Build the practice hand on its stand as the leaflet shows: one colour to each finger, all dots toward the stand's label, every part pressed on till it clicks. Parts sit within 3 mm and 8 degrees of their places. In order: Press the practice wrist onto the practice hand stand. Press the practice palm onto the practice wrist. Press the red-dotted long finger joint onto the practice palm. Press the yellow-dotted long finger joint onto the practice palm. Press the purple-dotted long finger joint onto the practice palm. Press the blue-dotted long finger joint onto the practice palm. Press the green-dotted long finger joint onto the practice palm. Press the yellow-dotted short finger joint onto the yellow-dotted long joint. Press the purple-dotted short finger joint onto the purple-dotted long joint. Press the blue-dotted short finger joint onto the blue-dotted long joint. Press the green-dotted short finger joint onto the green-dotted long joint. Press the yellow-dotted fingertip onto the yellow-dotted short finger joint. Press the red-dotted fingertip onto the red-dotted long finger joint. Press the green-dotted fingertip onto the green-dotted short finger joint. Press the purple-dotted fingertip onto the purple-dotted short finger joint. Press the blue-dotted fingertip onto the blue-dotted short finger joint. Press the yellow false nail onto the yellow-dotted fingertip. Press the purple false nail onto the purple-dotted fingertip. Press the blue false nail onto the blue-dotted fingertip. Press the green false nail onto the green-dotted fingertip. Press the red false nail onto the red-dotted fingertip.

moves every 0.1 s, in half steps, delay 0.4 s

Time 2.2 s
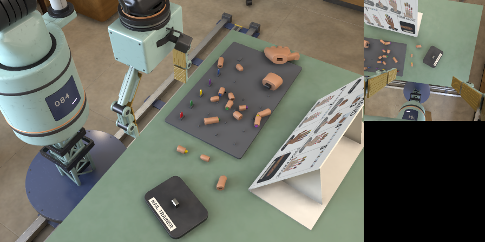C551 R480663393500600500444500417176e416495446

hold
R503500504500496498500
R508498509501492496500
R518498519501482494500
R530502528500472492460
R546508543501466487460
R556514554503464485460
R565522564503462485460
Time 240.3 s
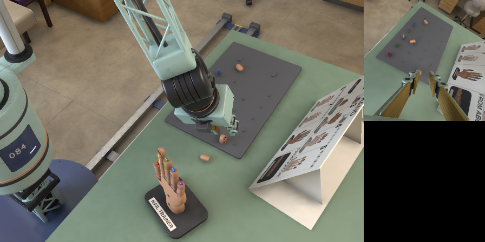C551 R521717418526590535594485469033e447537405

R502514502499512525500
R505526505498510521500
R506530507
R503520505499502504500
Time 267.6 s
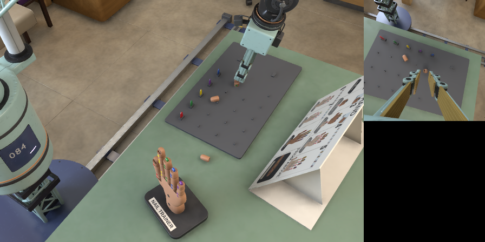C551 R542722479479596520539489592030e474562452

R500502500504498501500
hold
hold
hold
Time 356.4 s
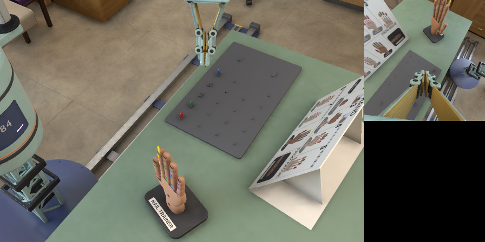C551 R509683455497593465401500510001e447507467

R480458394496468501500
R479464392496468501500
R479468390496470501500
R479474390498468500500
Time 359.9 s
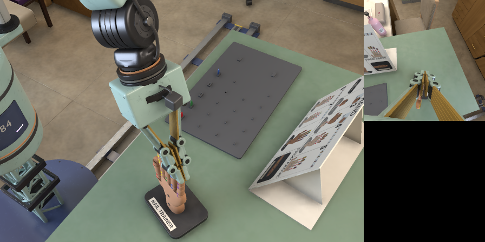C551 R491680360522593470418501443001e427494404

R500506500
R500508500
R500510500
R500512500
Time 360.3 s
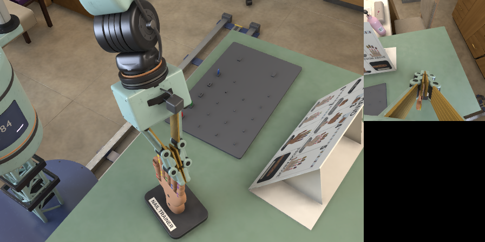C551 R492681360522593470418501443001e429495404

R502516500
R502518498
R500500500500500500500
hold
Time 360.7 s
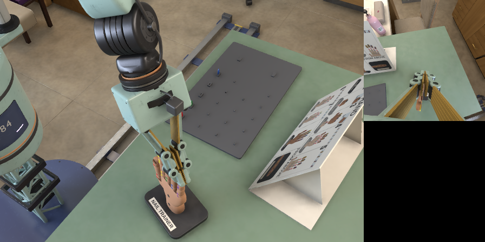C551 R491683360522593470418501443000e430496403

R502500500500500500500
hold
hold
hold
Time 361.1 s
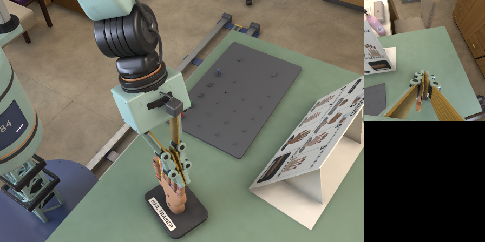C551 R491683360522593470417502444001e430496403

R500500500500500500510
R500500502500500502506
hold
hold
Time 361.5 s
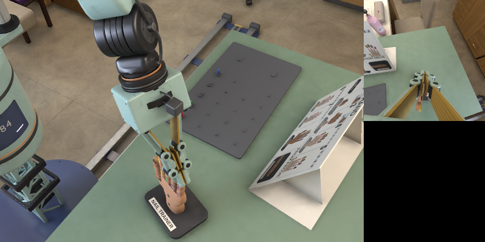C551 R492683360522593470418502443000e430496403

hold
hold
hold
hold
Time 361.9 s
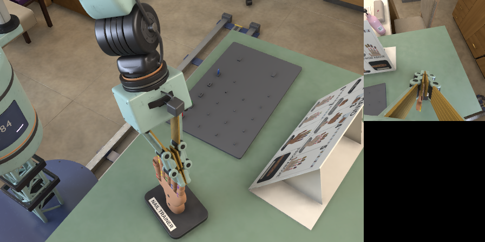C551 R492683360521593470418501443010e430496403

R500492500500500498500
R500482500
R499468504499500496500
R504462511499500494500
R510466537497502495500
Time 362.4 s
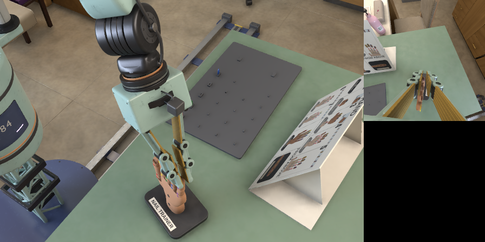C551 R492683360522593470418501443012e430496403

R517478562497504496500
R527494588500512500500
R529506600500520502510
R531518608500526502500
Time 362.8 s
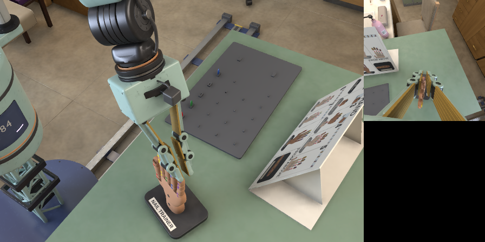C551 R492676363525592469417504444012e424491408

R529522610502528502500
R527522607502530502500
R529526606502528502500
R530528606502526502500
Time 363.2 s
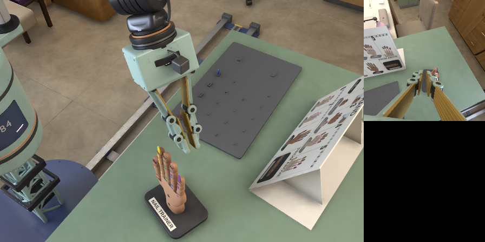C551 R498676383521591465411503455022e430492422

R529528606504526501500
R529528606504526499500
R529530606504526499500
R529532606504524501500
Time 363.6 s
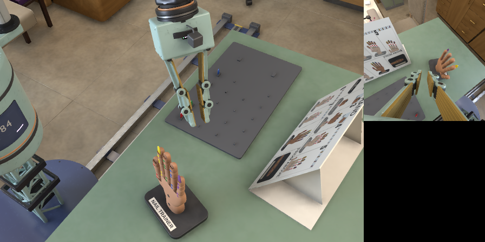C551 R504681405512592462403502475022e440498438

R528532604504524501500
R528534604502524502500
R528536604502524500500
R528538602504526499500
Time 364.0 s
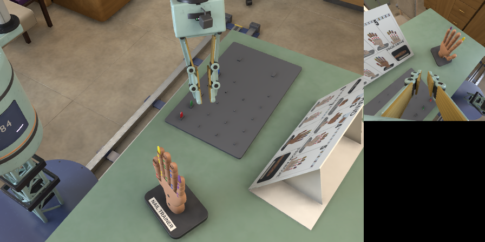C551 R510687428505592461400502494022e449506453

R527538601504526499500
R527540601504526499500
R528544602504526499500
R525546601504528499500
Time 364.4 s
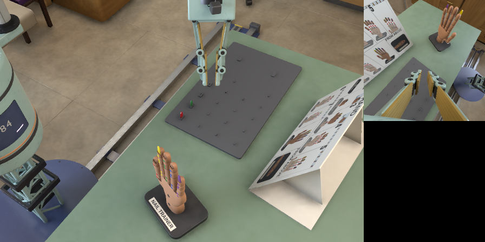C551 R515694450497592460401502512022e457516468

R525548599504530499500
R524552595504532499500
R521556592506532499500
R520566584506528499500
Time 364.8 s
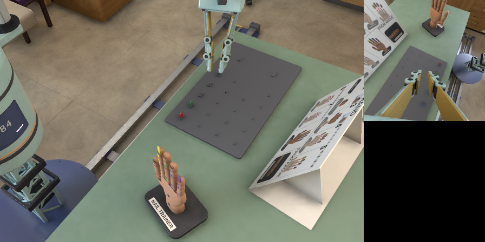C551 R520702471489592462405501532022e464529481

R515566570504522499500
R508552547504512499500
R505530522
R503512504
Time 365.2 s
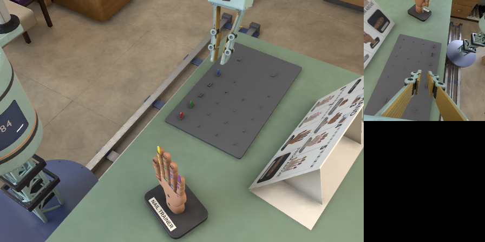C551 R524714491480592467415501552022e472544491

R504506499
R502504500
hold
hold
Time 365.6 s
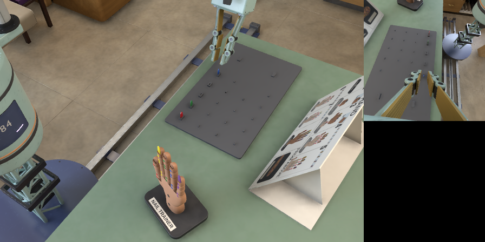C551 R525721498478592468418500557022e475552496

hold
hold
R495516495500502500492
R492532489
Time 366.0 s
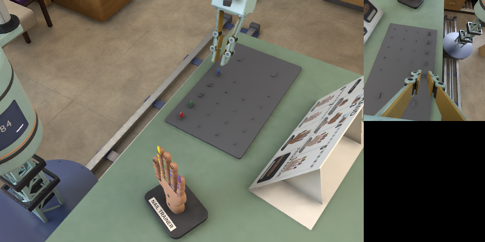C551 R525722498479593469418500557022e475552495

R491538488
R492532489
R494520493
R497514495
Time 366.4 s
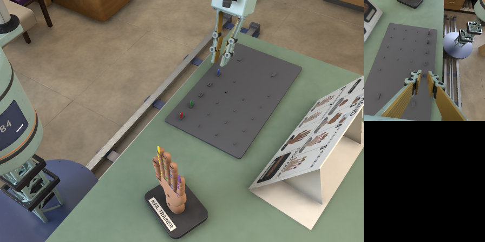C551 R524725497478593469418500558020e476553495

R499508496
R500506498
hold
hold
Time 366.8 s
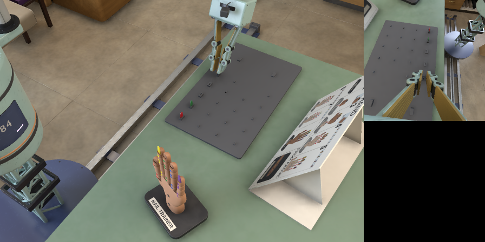C551 R523730495478593469418500558014e477556495

hold
R500502500500500498486
hold
R498500500500500500500
hold
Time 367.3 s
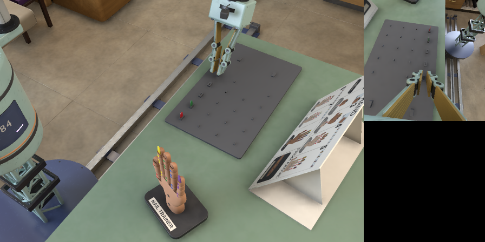C551 R523731495478593469418500557014e478557495

hold
hold
hold
hold
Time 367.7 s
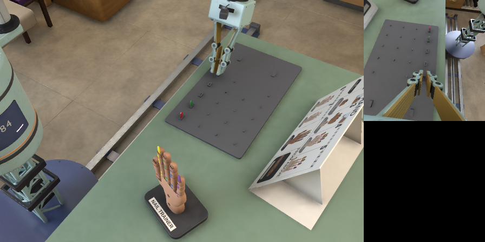C551 R523731495479593469418500557001e477556495

R500492500
R500482498
R499464496500498500500
R498450492500494500500
R495434478500488500500
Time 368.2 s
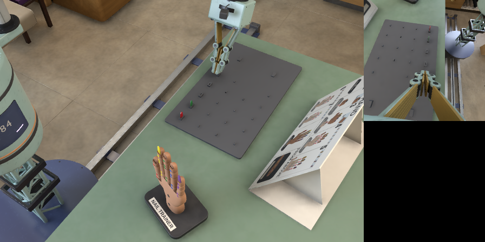C551 R523730495479593469418500557001e477556495

R490424461500482502500
R484420442498476502500
R481422428498474502500
R477428419496474503500
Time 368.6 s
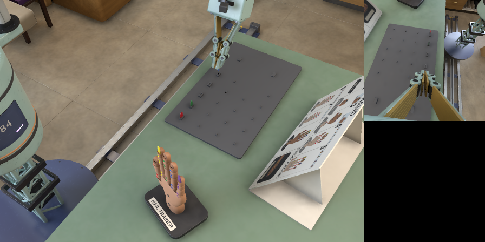C551 R523721493481593469416501553001e473547493

R475434411496476503500
R475442409496476503500
R474448405496478503500
R474452403496478503500
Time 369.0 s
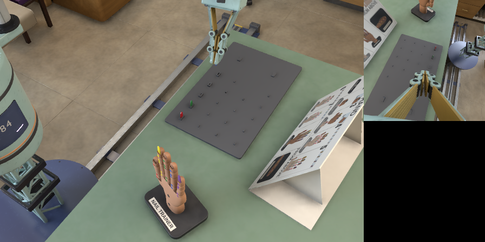C551 R519705479487593467407501537001e464530484

R473454401496480501500
R473458399496480501500
R471460400496480501500
R472464398496480503500
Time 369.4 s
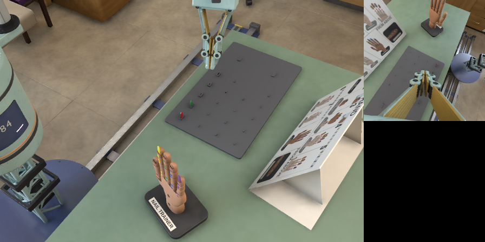C551 R513693460493593465402500521001e456516471

R472464398496480501500
R472468396496480501500
R470470396496480501500
R470472396496480501500
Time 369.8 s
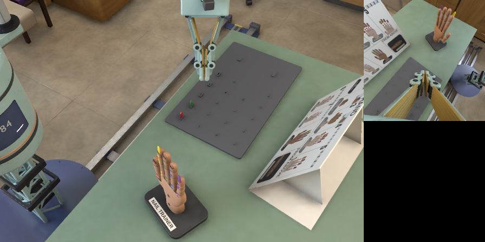C551 R507685439498593464400501506001e448506458

R472474396496480501500
R472476396496478501500
R471478394498478500500
R471480394498478500500
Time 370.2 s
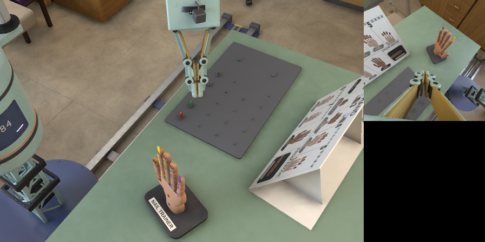C551 R502679417504593464400501491001e439498444

R469480392496476501500
R471484394496472501500
R472488396496470501500
R473494401496468499500
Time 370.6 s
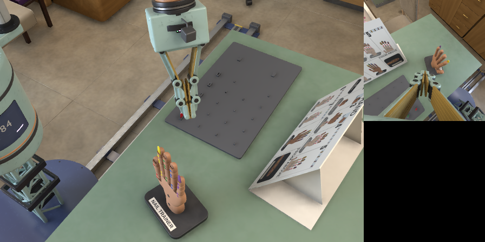C551 R496674395510593465403501475001e431492430

R476498415498468498500
R484500444498476498500
R492500473498488500500
R498500492496496501500
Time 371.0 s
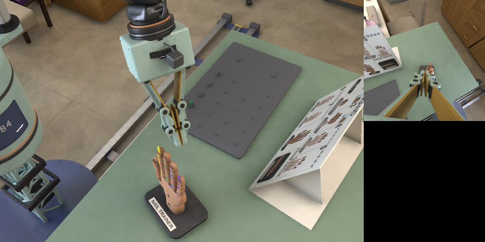C551 R490672374517593468411500454001e423489416

R499500496496498503500
hold
hold
hold
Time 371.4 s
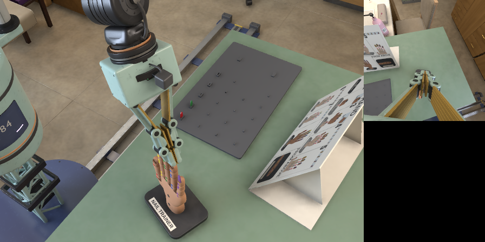C551 R487672366521593470417501444001e419488410

hold
R500500498
hold
hold
hold
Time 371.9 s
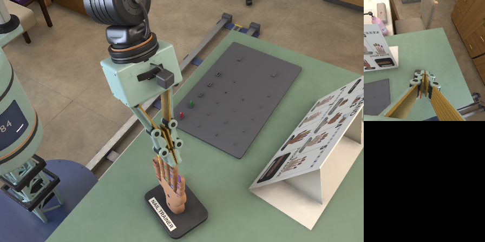C551 R487672366521593469418499443001e420488411

R500500500502500498500
R500502500503498495500
R500504500503498495500
R500504500
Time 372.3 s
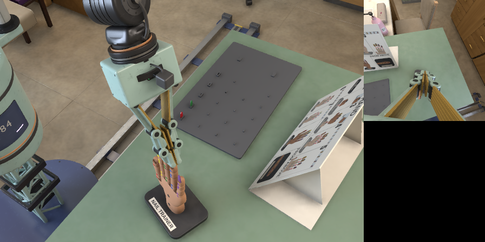C551 R487672366521593469418500443001e420488410

R500506500
R500508500
R500512500
R500512502
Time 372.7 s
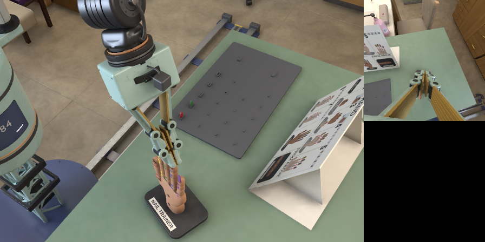C551 R487673366523593471418503443001e419488409

R502510502
R500508502
R500508500
R500508500
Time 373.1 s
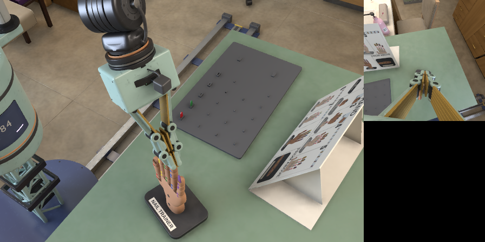C551 R487675366523593471418503443001e421489409

R500508500
R500510500
R500510498
R502516498
